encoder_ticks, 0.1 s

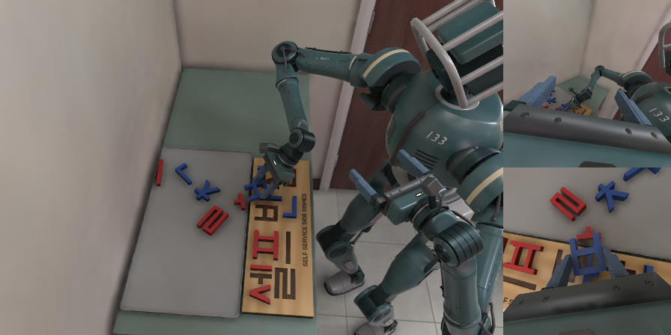R joints 74 57 -102 129 -150 74 91, 436 -212 874, 58 -5 -81, -9 -100 0, 57. L joints 50 37 0 122 -61 75 -13, 346 123 1291, 5 -100 -7, -100 -5 0, 110. Torso joints 400. Base. Camera 825 531 1946, -28 -59 -76, -91 41 2
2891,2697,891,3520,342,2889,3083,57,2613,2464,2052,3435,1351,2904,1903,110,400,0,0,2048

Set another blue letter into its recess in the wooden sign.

2859,2581,918,3490,344,3031,3219,47,2612,2464,2053,3435,1351,2904,1903,110,400,0,0,2048
